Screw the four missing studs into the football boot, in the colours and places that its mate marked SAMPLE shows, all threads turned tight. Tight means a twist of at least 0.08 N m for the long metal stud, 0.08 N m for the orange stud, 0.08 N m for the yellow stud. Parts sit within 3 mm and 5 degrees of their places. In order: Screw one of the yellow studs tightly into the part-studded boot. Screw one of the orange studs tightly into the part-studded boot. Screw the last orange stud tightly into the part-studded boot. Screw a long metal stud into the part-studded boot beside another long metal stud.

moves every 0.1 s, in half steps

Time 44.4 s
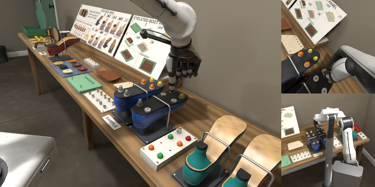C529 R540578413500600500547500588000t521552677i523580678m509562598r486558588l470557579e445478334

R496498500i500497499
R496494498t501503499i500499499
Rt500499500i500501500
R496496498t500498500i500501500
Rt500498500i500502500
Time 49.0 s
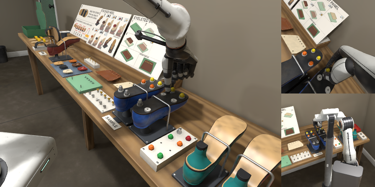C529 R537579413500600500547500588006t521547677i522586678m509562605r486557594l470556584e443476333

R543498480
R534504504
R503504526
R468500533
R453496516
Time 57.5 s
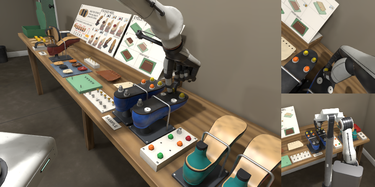C529 R540581413499600500572500570001t521550676i523583677m509562598r486557587l470557579e441476334

R498500498498538498500t502512497i501490497m500501496r500501497
R498500498498538498500t503513496i501489496r500501497l500501498
R498500498498536500500t503514496i501488496m500501497
R498500498498536498500t504515496i502487496r500502498l500501498
R498500498498538498500t504516495i502486495m500500498r499502498
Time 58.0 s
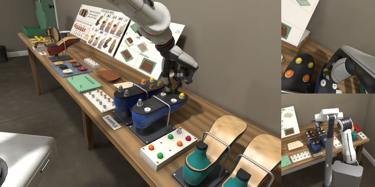C529 R539581413499600501591500541001t520550676i523583677m510563594r486559584l469558576e438475335

R498500498498544500500t505517495i502485495m500500498
R498500498498550500500t506518494i502484494r500501498l501500499
R500500496498554498500
R498500496496562498500t507520494i503482494m500500498r500501498l501500498
R498500498496576500500t508521493
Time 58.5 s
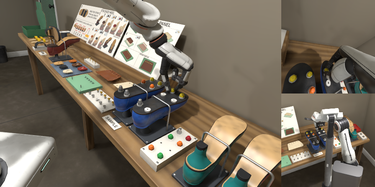C529 R540581413500600502600500498001t518550676i523583677m510563592r486560582l470558574e438477341

R498500498496576500500
R498500496496548500500t511521493i502481493m500501498r500501498l500501499
Rt514522493
hold
Rt516523493i502482493
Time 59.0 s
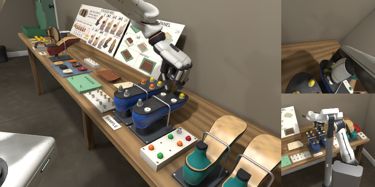C529 R540581413500600500593500463003t516550676i523582677m510564589r486561580l469559572e441482349

Rt511515496i502488496
R498496500t500504499i501497499
R498492502t496499499i500501500
R498482502t496499500i500501500
R498476500t498498500i500501500
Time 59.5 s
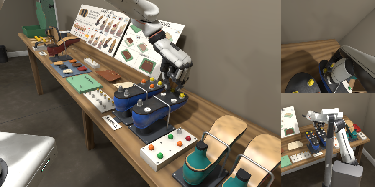C529 R540579413500600500593500463004t514548676i523584678m510564589r486561580l469559572e441481349

R498482498i500501500
R498494498t503498500m500501504r500500504l500499502
Rt505498500i499502500m499498509r500497508l501497507
Rt505499500m499495509r500498505l501498505
R498492496t504499500m499498509r500497508l501498508
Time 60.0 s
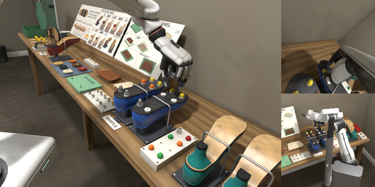C529 R539578413500600500593500463007t519546676i522587678m509561598r486559586l469557578e440481348

R494474490500494500500m500502505r500498507l501499506
R489462475502480500500m500502505l501499506
R480466449502458500500l500500502
R471480427500442500500r500500501l500500501
R468490420500438500500t501500500m500499502
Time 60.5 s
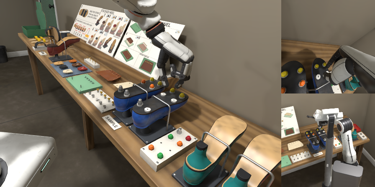C529 R536571404500600499600500490008t520545676i522587678m509562604r486557593l470556584e431473335

R468496424502440502500
R473498435502450502500
R481498447502460500500
R484498455502466500500
R484498457502468502500
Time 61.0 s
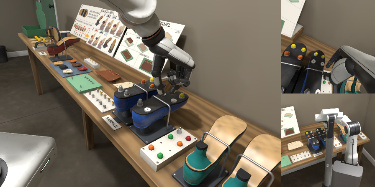C529 R529571387500600500593500537007t521545676i522587678m509561605r486557593l470556584e419468320

R484498457500470502500
R484500457500470502500
R484500459502468502500
R484498459502468500500
R484498459500470500500
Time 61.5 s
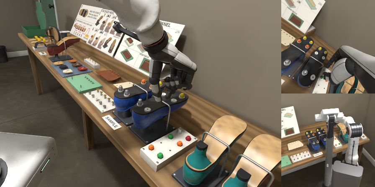C529 R526571377500600500580500560007t521545676i522587678m509561605r486557593l470556584e414467315

R482500455500466502500
R482500453500462504500
R480500449500460502500
R479506447502462502500
R477526441502466504500
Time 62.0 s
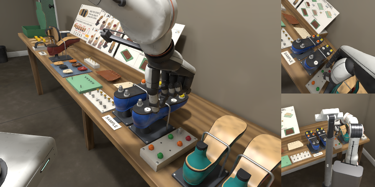C529 R520572363501600501552499585007t521545676i522587678m509561605r486557593l470556584e414467314

R477554441500474504500
R484580461498486504500
R491592486
R498590496
R498578498500500500500
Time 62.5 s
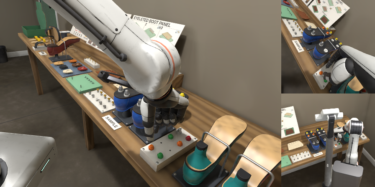C529 R518594357499600500544501590007t521545676i522587678m509561605r486557593l470556584e424468314

R498558498
R496540498
R498518500
hold
hold
R498498498
